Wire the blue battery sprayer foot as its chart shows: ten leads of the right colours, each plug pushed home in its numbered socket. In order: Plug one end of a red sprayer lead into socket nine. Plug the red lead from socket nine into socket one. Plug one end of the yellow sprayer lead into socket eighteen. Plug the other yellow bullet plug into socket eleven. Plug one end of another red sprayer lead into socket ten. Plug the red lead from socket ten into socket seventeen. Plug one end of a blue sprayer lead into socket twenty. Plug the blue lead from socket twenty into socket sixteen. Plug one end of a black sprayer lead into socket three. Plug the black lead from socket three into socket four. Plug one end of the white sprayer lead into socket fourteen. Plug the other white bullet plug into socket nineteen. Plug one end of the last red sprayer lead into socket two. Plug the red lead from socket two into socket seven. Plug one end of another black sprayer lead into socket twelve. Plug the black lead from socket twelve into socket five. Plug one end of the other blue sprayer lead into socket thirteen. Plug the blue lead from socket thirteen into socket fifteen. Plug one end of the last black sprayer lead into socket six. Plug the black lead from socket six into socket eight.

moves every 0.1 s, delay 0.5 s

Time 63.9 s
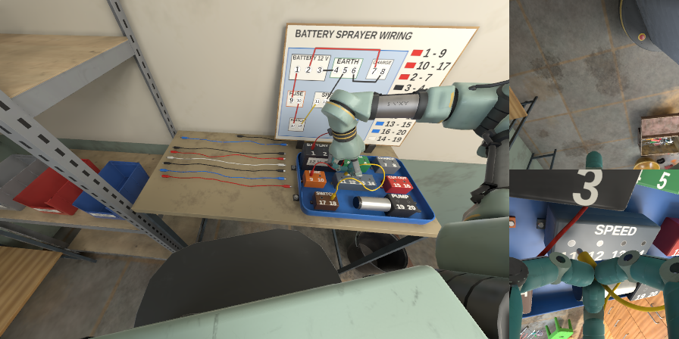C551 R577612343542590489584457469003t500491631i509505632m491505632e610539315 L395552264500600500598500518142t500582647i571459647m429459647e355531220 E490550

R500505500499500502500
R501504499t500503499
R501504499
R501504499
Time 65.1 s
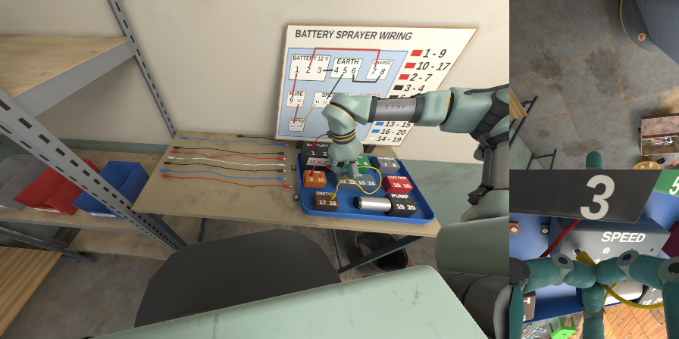C551 R577615343540591487585458469002t500493630i509504632m491504632e610542315 L395552264500600500598500518142t500582647i571459647m429459647e355531220 E490550

R499502500503500508500
R502501499504500513500
R503502498505500516500
R504502498506500519500i491496494
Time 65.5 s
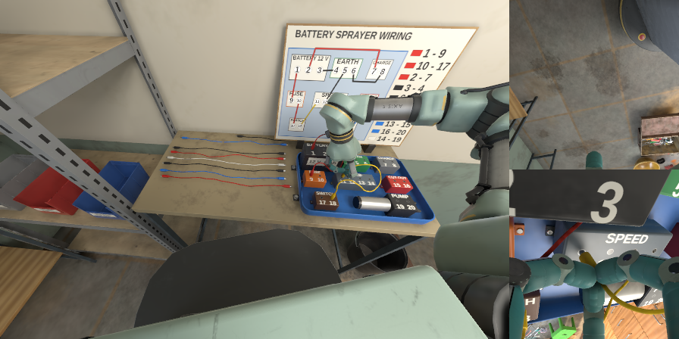C551 R575615344540591487585458468002t500493630i509504632m491505632e609542316 L395553265500600500598500518142t500582647i571459647m429459647e355531220 E490550

R504503498507500520500
R504503498507500522500
R504503497507500521500t500503498
R503503498505500516500
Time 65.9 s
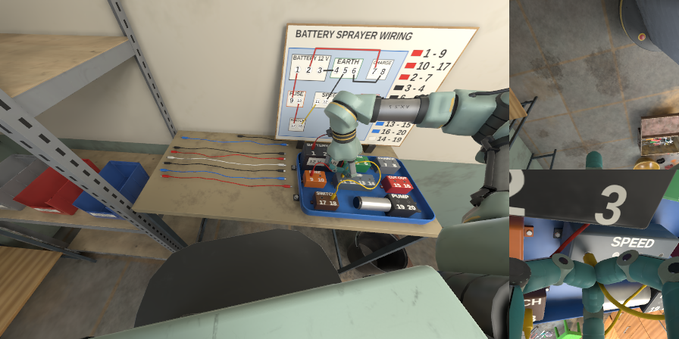C551 R575615344532594489588466467002t500493631i509504633m491504632e612543314 L395553264500600500598500518142t500582647i571459647m429459647e355530220 E490550

hold
hold
R500503499500499502500
hold
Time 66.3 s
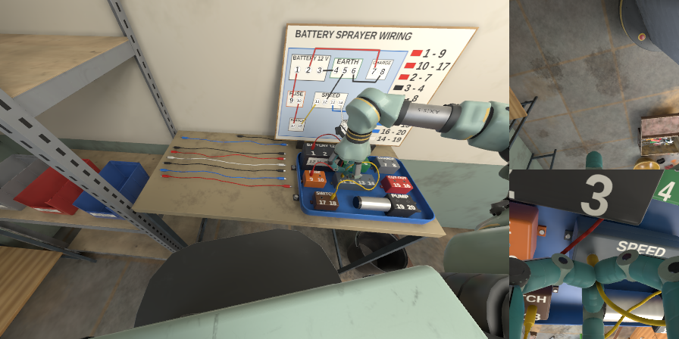C551 R575615344511599496593488466002t500493631i509503632m491504632e621547304 L395553265500600500598500518142t500582647i571459647m429459647e355531221 E490550

hold
R501503498
Rt500506496i487494491m513494491
R500504497t500510493i482491485m518491486
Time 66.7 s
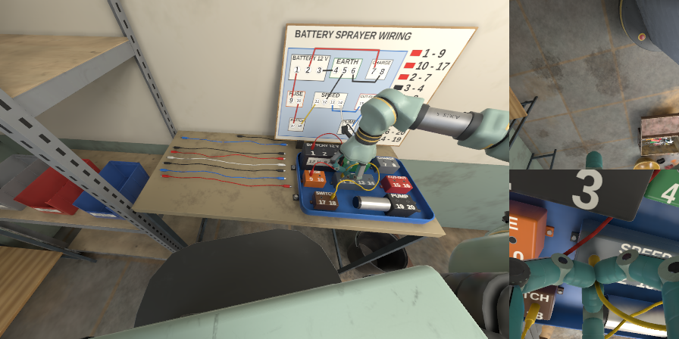C551 R575615345501600500594499465002t500493631i509503632m491504632e626549298 L395552265500600500598500518142t500582647i571459647m429459647e355530221 E490550

R500505497t500510492m518491485
R500506497
R501507497
R501509498
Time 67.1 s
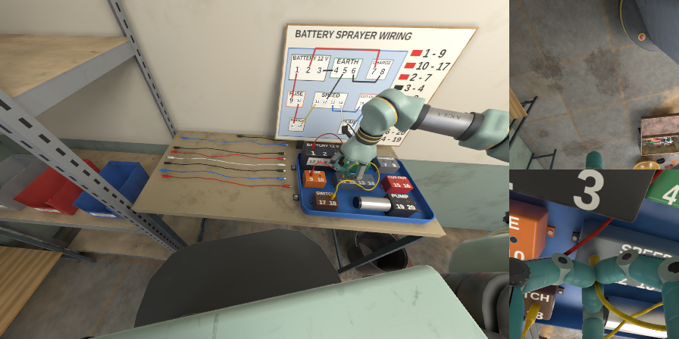C551 R575615344500600500594500466002t500493631i509503632m491504632e627549297 L395552265500600500598500518142t500582647i571459647m429459647e355530221 E490550

R502510498
R502510498
R502508498
hold
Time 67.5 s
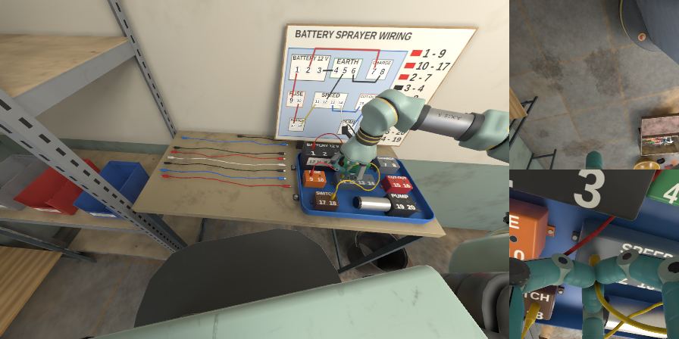C551 R575616344500600500594500466002t500493631i509503632m491504632e627549297 L395553265500600500598500518142t500582647i571459647m429459647e355530221 E490550

hold
hold
R501503499t500510493
R501499500t500505496i487495490m512494490
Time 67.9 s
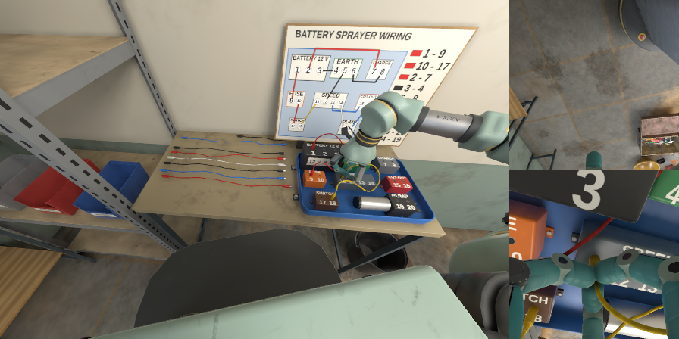C551 R575617344500600500594500466002t500493631i509503632m491504632e627550297 L395553265500600500598500518142t500582647i571459647m429459647e355531221 E490550

R501498500t500496500i498501497m501501497
R501497500t500489502i506506500m494505500
R501496499t500488503i508507501m492507501
R500492499t500491502i509507502m491507502
R496481499t500497500i505503501m496503501
R491468502m499500500
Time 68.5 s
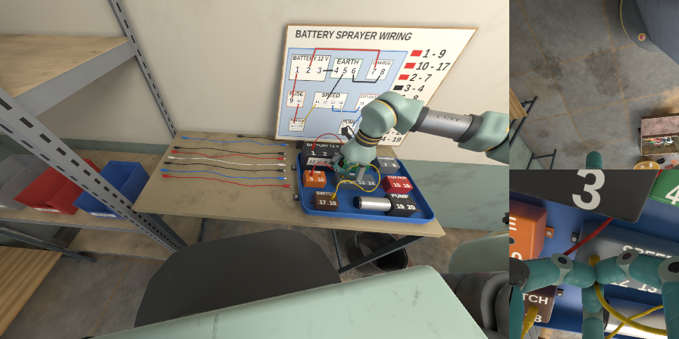C551 R575617344500600500594500466002t500492631i509503632m491504632e627550297 L395553265500600500598500518142t500582647i571459647m429459647e355530221 E490550

R483453504
R477445503500503499500i500499500
R474447490501514497500
R474456474503528494500
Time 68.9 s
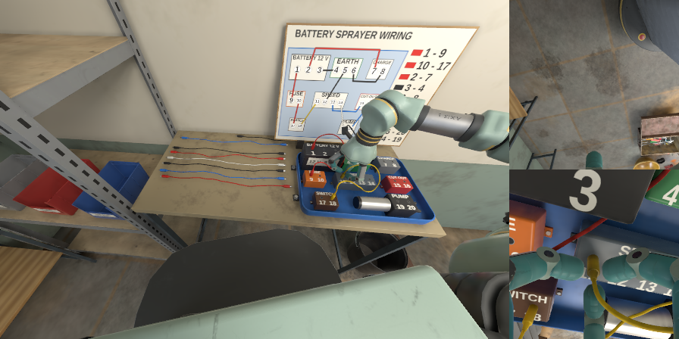C551 R575616344500600500594500466020t500481633i515509632m484509632e627549297 L395552264500600500598500518142t500582647i571459647m429459647e355530220 E490550

R474472458505540492500
R472485448506547491500
R469496445508550491500
R465501445509551492500
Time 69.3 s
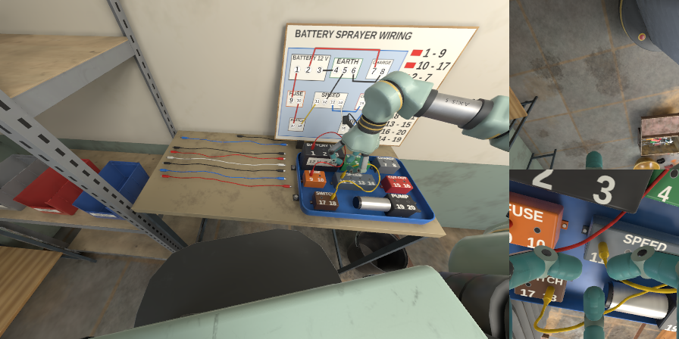C551 R571604345500600500594500466023t500481632i517510633m483510632e624545299 L395552264500600500598500518142t500582647i571459647m429459647e355530220 E490550

R461504448511551492500
R457505452512551492500
R452510462513551493500
R448515471515550493500
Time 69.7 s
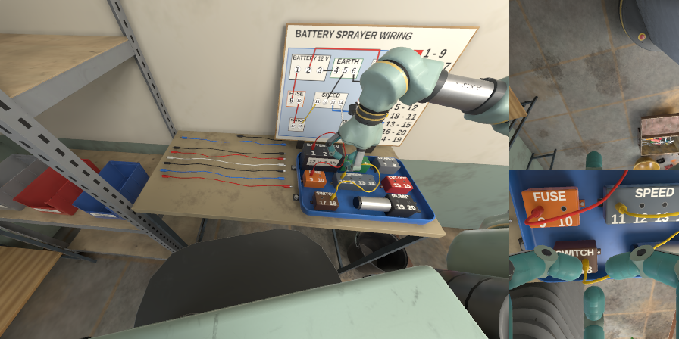C551 R563593335508600503576496436023t500481632i517509632m483509632e621540303 L395552264500600500598500518142t500582647i571459647m429459647e355530220 E490550

R445520489517550495500e410516550
R446522505518549495500e415509538
R451521524520549495500e429498525
R458520538521548495500e440493516
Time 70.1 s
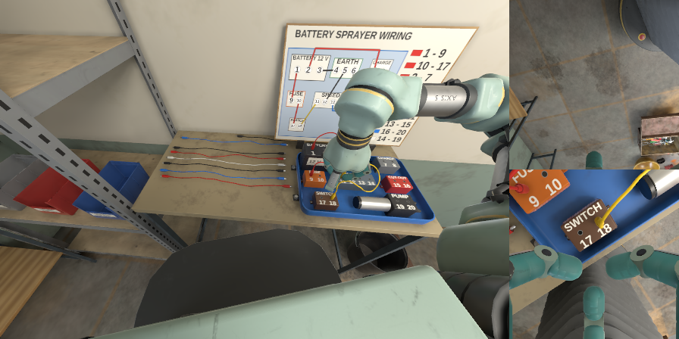C551 R553594321518598506538499407023t500481632i517509632m483509632e610540315 L395552265500600500598500518142t500582647i571459647m429459647e355530220 E490550

R465518547523547496500e451489510
R471518552525546497500e457493507
R477523550526545497500e461500506
R483531544526542497500e462507505
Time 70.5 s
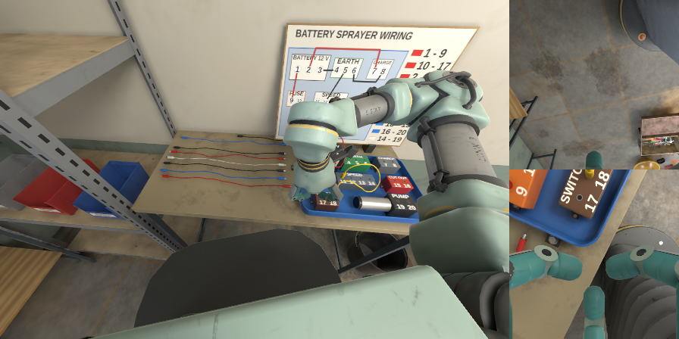C551 R535599313531595510479517404023t500481632i517509632m483509632e583544332 L395552264500600500598500518142t500582647i571459647m429459647e355530220 E490550

R489536530520531498500e470513504
R495535516513519499500
R499524506507508500500
R501513501
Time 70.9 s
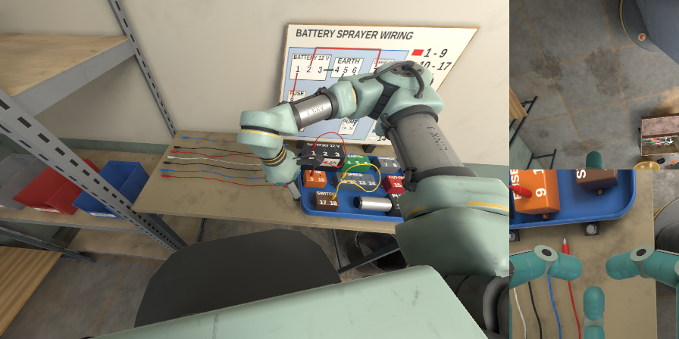C551 R523605326542590512437539433022t500481632i517509632m483509632e565541336 L395552264500600500598500518142t500582647i571459647m429459647e356530220 E490550

hold
hold
hold
hold
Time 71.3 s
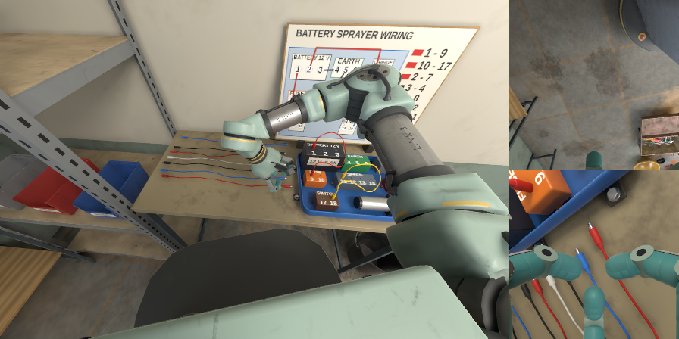C551 R518615338551585515420553472022t500481632i517509632m483509632e555544337 L395552264500600500598500518142t500582647i571459647m429459647e356530220 E490550

R510509501500498500500
R519518504500496500500
R525525505500494500500
R524524505500494500500
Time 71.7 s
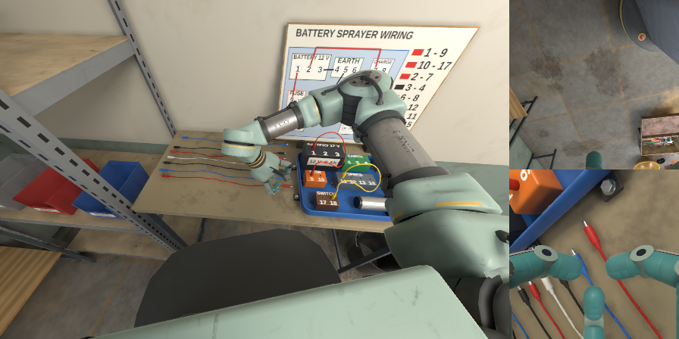C551 R518619339551585516419553475022t500481632i517509632m483509632e554546338 L395552264500600500598500518142t500582647i571459647m429459647e356530220 E490550

R517520503
R510517502500497500500
R505514501
R503513500
hold
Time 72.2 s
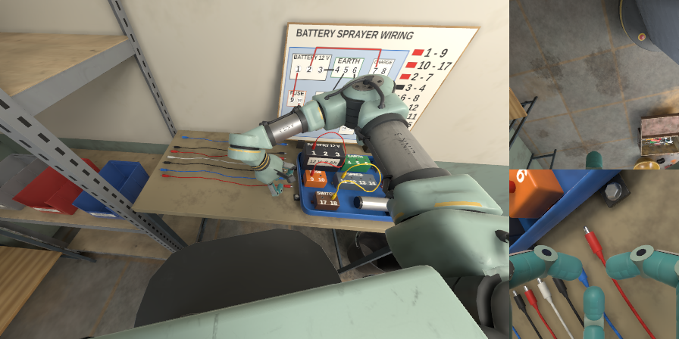C551 R522623340550585518420553472022t500481632i517509632m483509632e558549338 L395552264500600500598500518142t500582647i571459647m429459647e356530220 E490550

R502505499
hold
Rt500504500i496499500m503499500
Ri496499500m504498500
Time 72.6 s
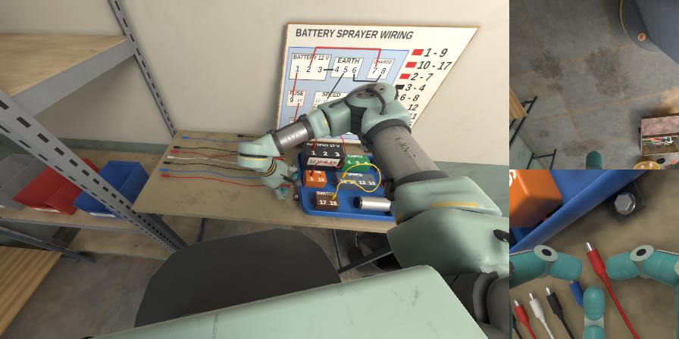C551 R526629341550585520421553469022t500481632i517509632m483509632e561552337 L395552264500600500598500518142t500582647i571459647m429459647e355530220 E490550

Rt500504500i496499500
Rt500504500i496498500m504498500
Ri496498500m504498500
Rt500504500i496498500m504498500
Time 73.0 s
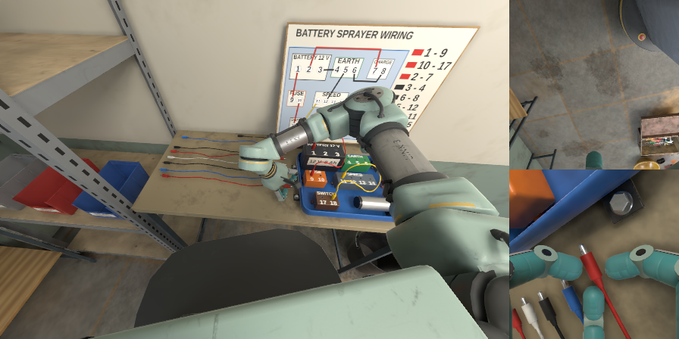C551 R526632341549585520421553469022t500481632i517509632m483509632e562554337 L395552264500600500598500518142t500582647i571459647m429459647e356530220 E490550

Rt500504500i496498500m504498500
Rt500501500i498500499m501500499
Rt500502498i495497496m504498497
Rt500503498i494497495m505498496
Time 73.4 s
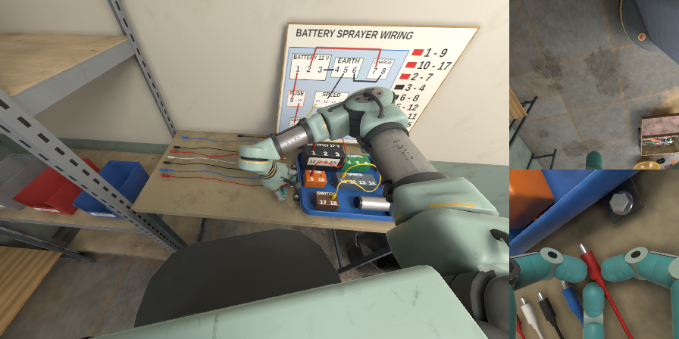C551 R526632341549585520421553469014t500485632i513507632m487507632e562554337 L395552264500600500598500518142t500582647i571459647m429459647e356530220 E490550

Ri494497496
hold
hold
R501494500t500502499i492496495m507497496
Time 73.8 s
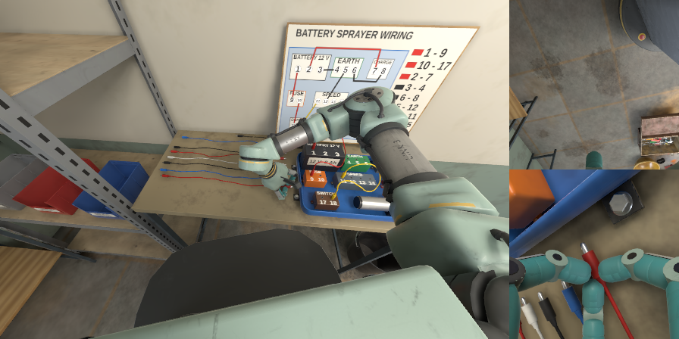C551 R527632341550585520421553469008t500488632i511506634m489505633e562554337 L395552264500600500598500518142t500582647i571459647m429459647e356530220 E490550

R501489500t500502499
R501482500
R501476499
R501473499
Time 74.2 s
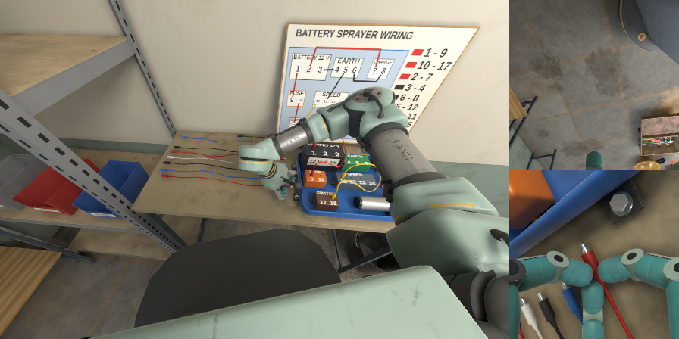C551 R527632341550585519421553469007t500490631i511506633m489505632e562554337 L395552264500600500598500518142t500582647i571459647m429459647e356530220 E490550

R501472499t500501500i495498497m505499497
R501479499
hold
Rm505499497
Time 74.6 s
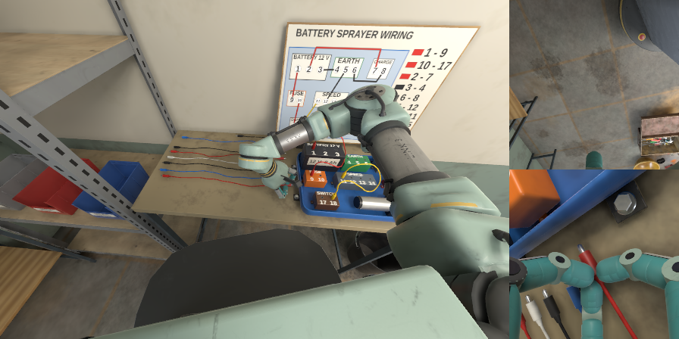C551 R527630341550585520421553469005t500491630i510505633m490504632e562552337 L395552264500600500598500518142t500582647i571459647m429459647e356530220 E490550

hold
hold
hold
R502483499497500509500
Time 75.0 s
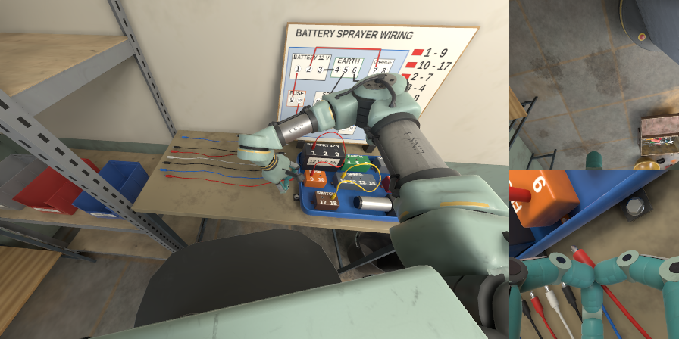C551 R527622341549585520421553469002t500492630i508504631m491503631e563547337 L395552264500600500598500518142t500582647i571459647m429459647e356530220 E490550

R504466499494500518500
R511445495490501530500
R521435490488501537500t500501500i495498497
R539438488486501542500i494498497m506498497
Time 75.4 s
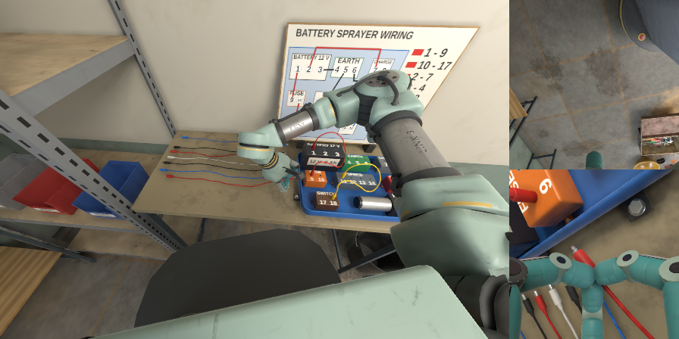C551 R527621341550585520421553469002t500492630i509504632m491503632e563546337 L395552264500600500598500518142t500582647i571459647m429459647e356530220 E490550

R556448490485500544500
R569466504484500546500t500502500i494498496m506498496
R574483520484501547500
R562509526486501542500m507498496
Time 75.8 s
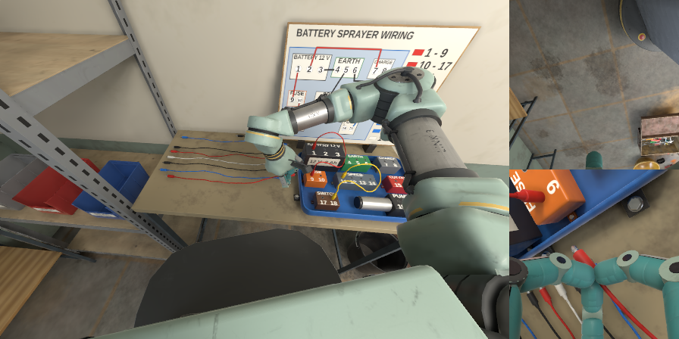C551 R527613341537592515415540467002t500492630i509504632m491503632e574543334 L395552264500600500598500518142t500582647i571459647m429459647e356530220 E490550

R542534521489501534500i494497496
R521548511494501522500
R507547504497501511500i493497496
R502532500t500501500i495498497m505499497
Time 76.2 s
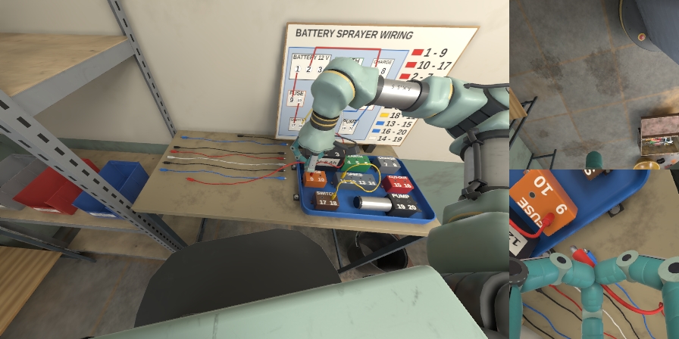C551 R539597338492600499407492464002t500492630i508504632m491503632e610546316 L395552264500600500598500518142t500582647i571459647m429459647e355530220 E490550

R500517498
hold
hold
hold
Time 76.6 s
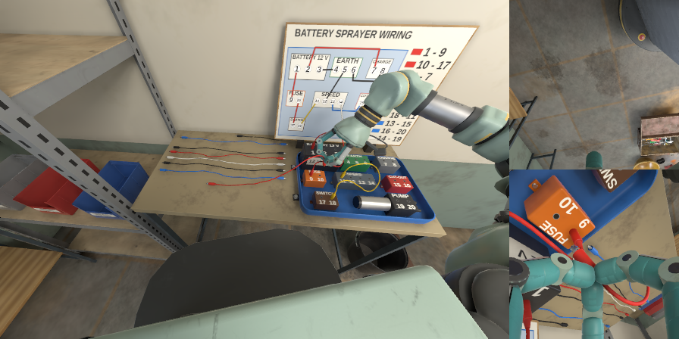C551 R553603345453587486418451469001t500492630i508504632m492503632e625557299 L395552265500600500598500518142t500582647i571459647m429459647e355530220 E490550

hold
hold
hold
R498499499
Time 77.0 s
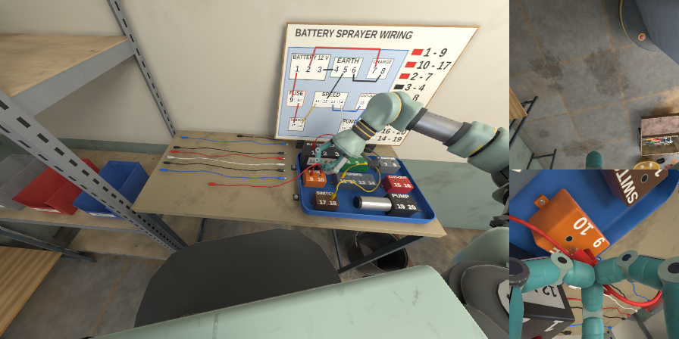C551 R554611345450585485420448470001t500492631i508504633m491503633e626560297 L395552264500600500598500518142t500582647i571459647m429459647e355530220 E490550

hold
hold
hold
hold
